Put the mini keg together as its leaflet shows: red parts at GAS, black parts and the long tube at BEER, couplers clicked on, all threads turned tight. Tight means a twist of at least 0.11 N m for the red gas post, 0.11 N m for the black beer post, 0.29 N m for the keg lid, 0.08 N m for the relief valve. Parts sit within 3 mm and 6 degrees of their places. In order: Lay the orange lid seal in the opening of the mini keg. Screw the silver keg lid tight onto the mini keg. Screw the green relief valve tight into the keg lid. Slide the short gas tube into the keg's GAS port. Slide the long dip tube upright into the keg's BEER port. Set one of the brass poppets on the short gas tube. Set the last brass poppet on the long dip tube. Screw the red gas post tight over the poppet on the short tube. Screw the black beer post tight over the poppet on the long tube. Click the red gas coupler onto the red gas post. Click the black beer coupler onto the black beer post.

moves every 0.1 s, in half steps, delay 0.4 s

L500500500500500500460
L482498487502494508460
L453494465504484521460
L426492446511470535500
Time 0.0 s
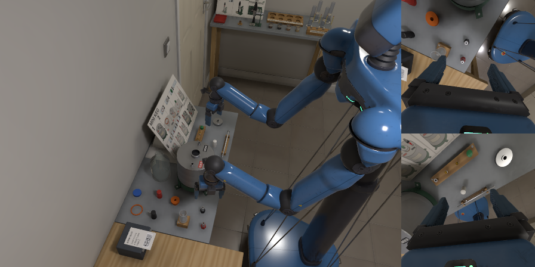C547 R526799555498600501558500581094e597764524 L518799436494600505600505508094e594766411

L406492433517456547460
L398492426524448553460
L397490424532444551462
L402492424538442539500
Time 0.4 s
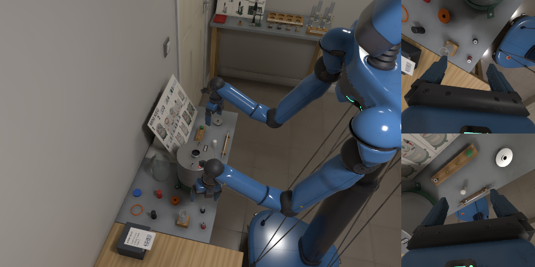C547 R526799556498600501558501581094e597764524 L508798430479597507596519521074e595766408

L403496423540442522500
L406500424540446504500
L410506424538450490500
L419512429531456482500
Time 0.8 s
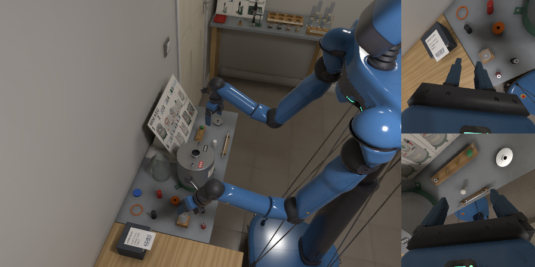C547 R526799555498600501558501581094e597764524 L486796413443581511567538564022e597767402

L431516438525464479500
L444516450517474480500
L456512462511482486500
L470508472507488492500
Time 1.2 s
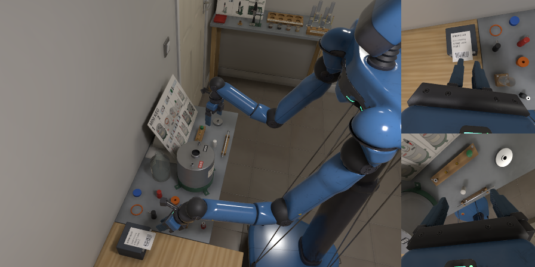C547 R526799556498600501558500581094e597764524 L466798396443581511538514592022e579759397

L482504482504492496500
L492502493501496497500
hold
L500498500
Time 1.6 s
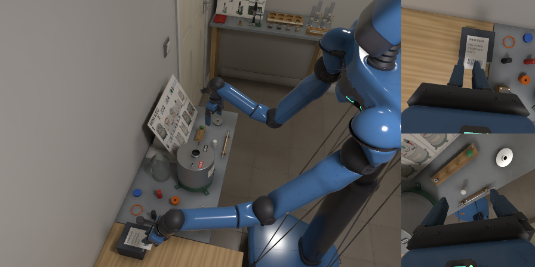C547 R526799555498600501558500581094e597764524 L456801387450586512524501597022e564748392

hold
hold
B502496496
B508485486
B515471475
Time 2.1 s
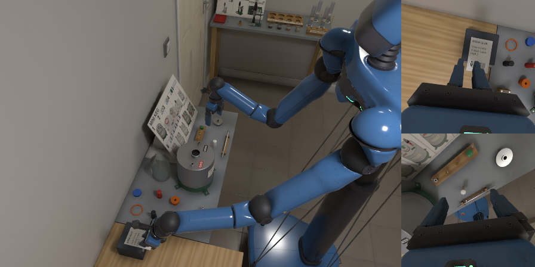C547 R526799555498600501558500581094e597764524 L455802386451587511522500598022e562746391

B520461467
B522456462
B521457462
B518464468
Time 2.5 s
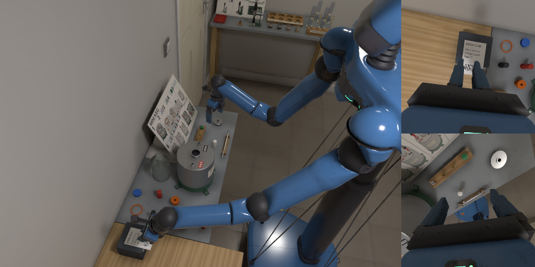C547 R528797565498600502562500579094e597764533 L450801399451586514526499596022e557746402

B512477479
B504491491
hold
R502490486
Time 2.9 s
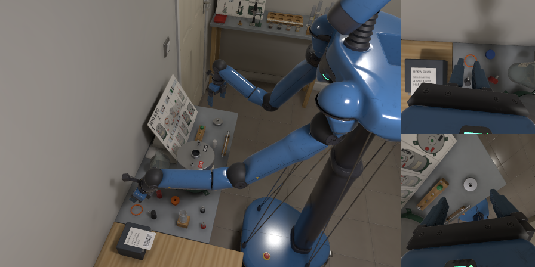C547 R532800601499600500570501571094e598764557 L436802445454587518537501593022e544746431

hold
hold
hold
hold
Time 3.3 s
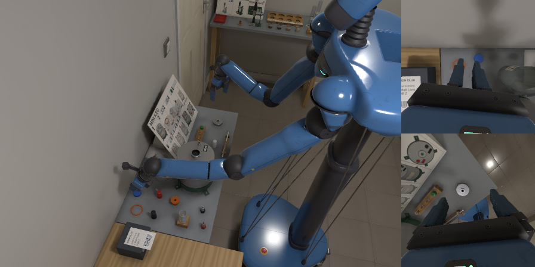C547 R535798602498600501571500570094e599764560 L436801447454586519538500592022e543746435

hold
hold
L501500494
L500502500
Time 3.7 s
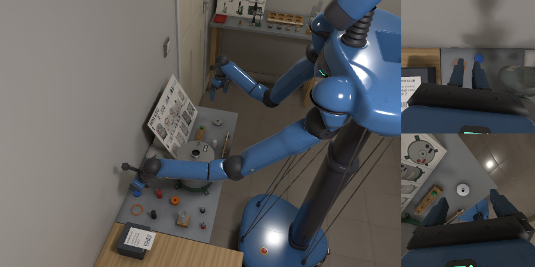C547 R534799604499600501571501570094e599764560 L435802449454587519538500592022e542746435

L500512503
L500524503
L500528500
L499524496
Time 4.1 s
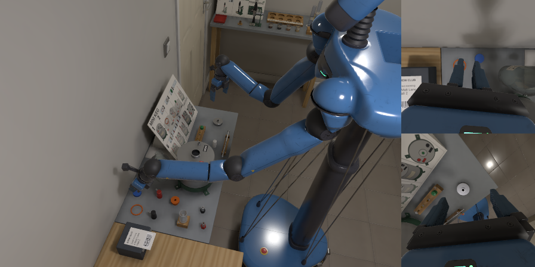C547 R534799603498600501571500570094e599764560 L435802447454587519538500592022e542746435

L501518494
L500512497
hold
L501500502
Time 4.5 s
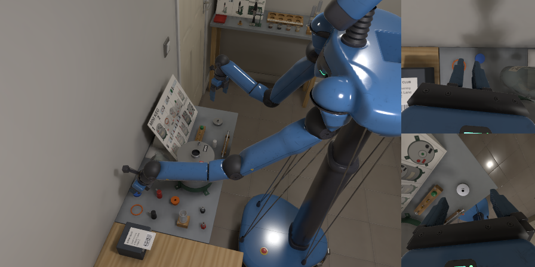C547 R534799603498600501571500570094e599764560 L435807448454587519538500592022e541745435

hold
hold
hold
hold
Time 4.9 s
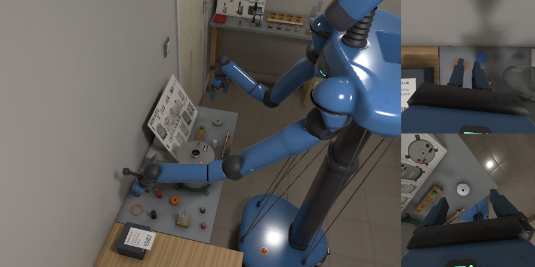C547 R534799603498600501571500570094e599764560 L435809447454587519538500592022e541745435

R500504500 L500502500
R500514500e500516500 L500514500e499514498
R500530500e500532500 L500530500e500532500
R500544500e500542500 L500544500e499540498
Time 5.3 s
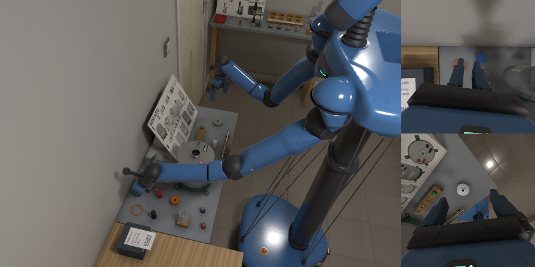C547 R534799603498600501571500570094e599764560 L435809448454587519538500592022e541745435

R500550500e502542499 L500550500e497538500
R500546500e502540499 L500546500e497538500
R500540500e500540500 L500538500e500538500
R502538499e500540500 L500536500e500538500
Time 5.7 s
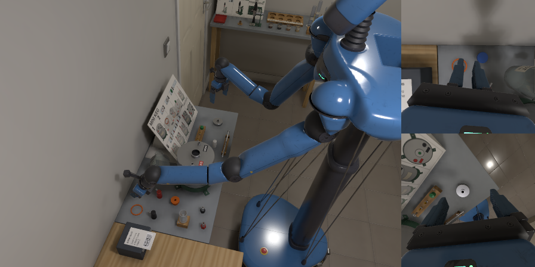C547 R534805603498600501571500570094e599770560 L435816448454587519538500592022e541750435

R503536500e500540500 L500536500e500540500
R500536500e500540500 L500538500e500540500
R500534500e498538501 L500534500e502542499
R500524500e497536502 L500524500e504540499
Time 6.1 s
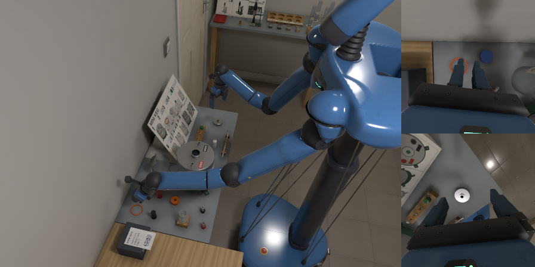C547 R534815603499600501571500570094e599779560 L435826448454587519538500592022e541759435

hold
hold
hold
hold
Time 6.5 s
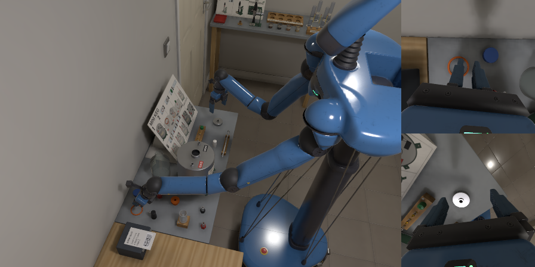C547 R534823603498600501571500570094e599787560 L435833448454587519538500592022e541768435

hold
L504518505
L506534508
L506532505
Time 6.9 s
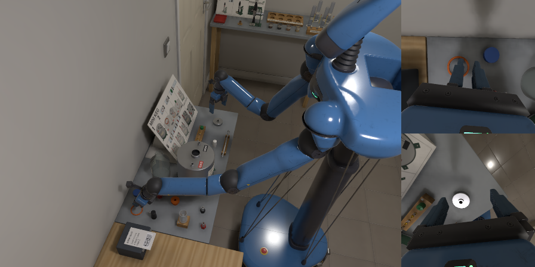C547 R534823603498600501571500570094e599788560 L435833448454587519538500592022e541768435

L503522500
L500512500
hold
hold
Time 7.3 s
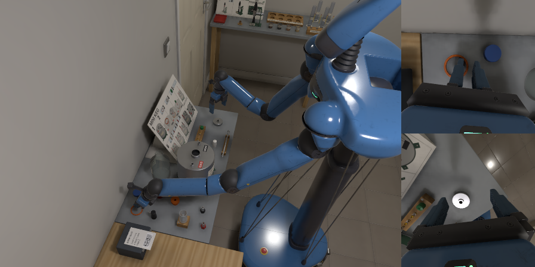C547 R534823603498600501571500570094e599788560 L436838449454587519538500592022e541768436

hold
L500502500500500500484
hold
hold
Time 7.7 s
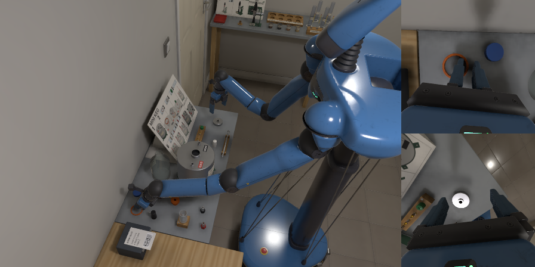C547 R534823603498600501571500570094e599788560 L436840449454587519538500592022e540767435

hold
hold
hold
hold
hold
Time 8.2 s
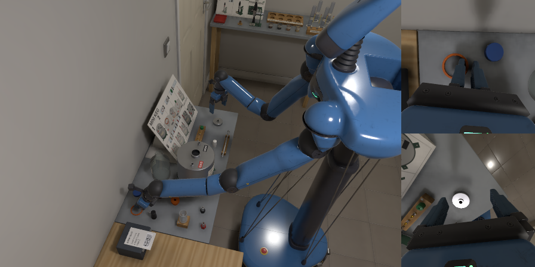C547 R535823603498600501571501570094e599788560 L436840449454587519538500592004e540767436

R500498500 L499500498
R500488500e500488500 L499490498e497486500
R500474500e500474500 L500476500e497472500
R500462500e500462500 L500460500e500462500
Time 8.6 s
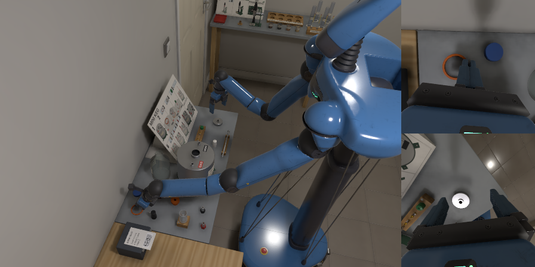C547 R534823603498600501571500570094e599788560 L436840449454587519538500592004e540767436

R502452499e498458501 L503452500e502460499
R502446499e498456501 L503446500e502460499
R500450500e498456501 L502450499e502458499
R500454500e498458501 L500454500e500458500
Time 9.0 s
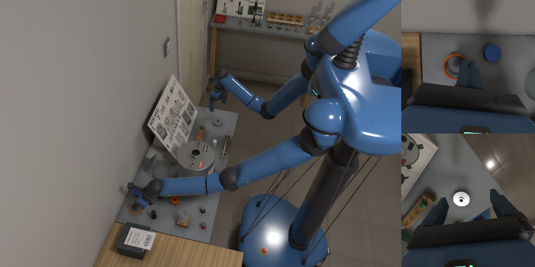C547 R534817603499600501571500570094e598783560 L436835449454587519538500592004e540762435

R500458500e500460500 L500458500e497458500
R500460500e500460500 L500460500e497458500
R500462500e500460500 L500460500e497458500
R500460500e500460500 L500458500e500460500
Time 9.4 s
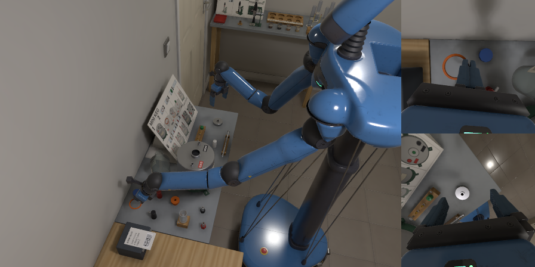C547 R534806603498600501571500570094e598773560 L436823449454587519538500592004e541753435

R500460500e500460500 L501460502e500460500
R500458500e500460500 L503458500e500458500
R502458499e500458500 L502458499e499456498
R502460499e502458499 L500460500e497454500
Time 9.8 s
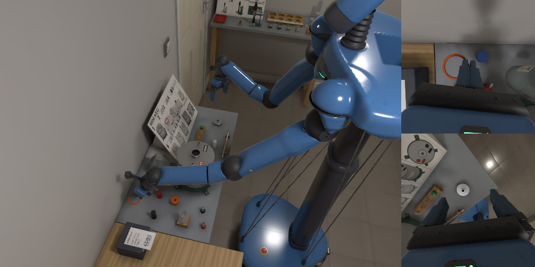C547 R534797603498600501571500570094e598764560 L436814449454587519538500592004e541744435

R500468500e503460498 L500468500e494452499
R500482500e502472499 L500480500e494466499
hold
hold
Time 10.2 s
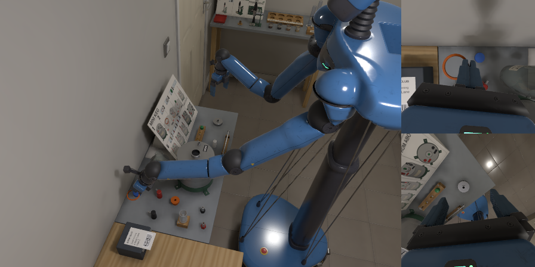C547 R534788603498600501571500570094e598754560 L436805449454587519538500592004e541734436

R500498500
hold
hold
L514476509501504502500
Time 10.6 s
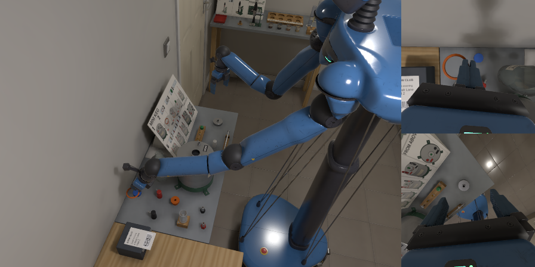C547 R534786603498600501571500570094e599751560 L436803449454587519538500592004e540730436

L530452520502506506500
L543436528503508510500
L552424534502512513500
L564422543501516514500
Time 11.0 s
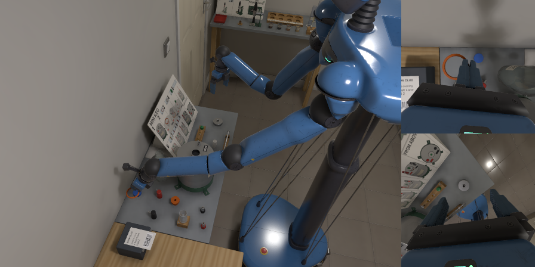C547 R534786603499600501571500570094e599751560 L437801450454586520539500592004e542732436

L577426555502518516500
L591442562502520513500
L601462567499524508500
L608480569497524502500
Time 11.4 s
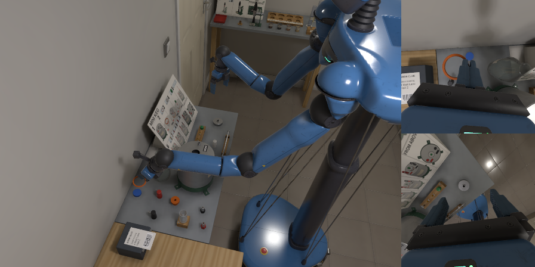C547 R534786603498600501571500570094e599751560 L448785457447581525547503588004e559745437

L611496570496524495500
L611508570495526489500
L611514570494526485500
L603520563495522484500
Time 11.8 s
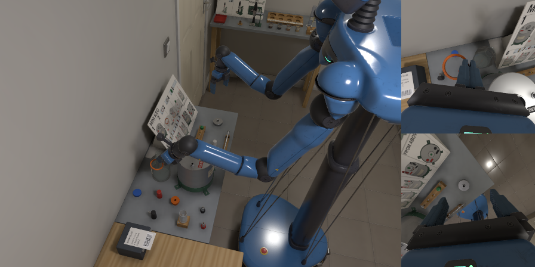C547 R534786603499600501571500570094e599751560 L470776472447578533561508579004e577754439

L592526554497518485500
L575528544498514487500
L558524535498510491500
L538518522499506496500
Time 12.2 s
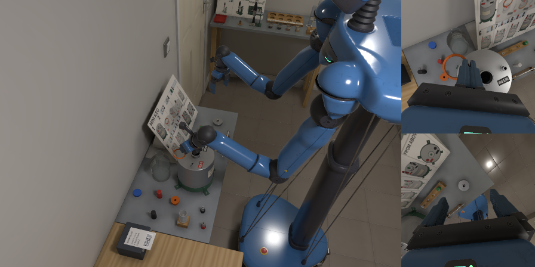C547 R534786603498600501571500570094e599751560 L494778487461584538574504567004e588757440

L517516510500502497500
L505510504
hold
hold
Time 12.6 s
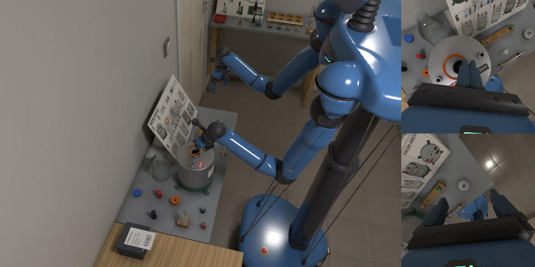C547 R534786603498600501571500570094e599751560 L507784494469587539579501561004e594758439

L500500500
hold
hold
hold
hold
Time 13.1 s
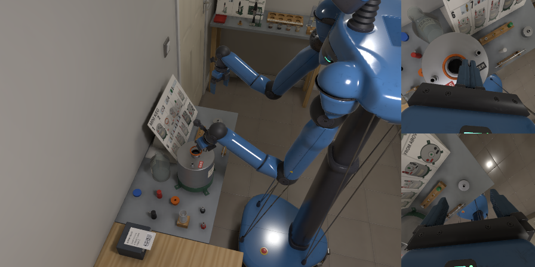C547 R534786603498600501571500570094e599751560 L508785495470587540580500561004e595758439

L500510500506500498500
L500518500510500497500
hold
L502502499
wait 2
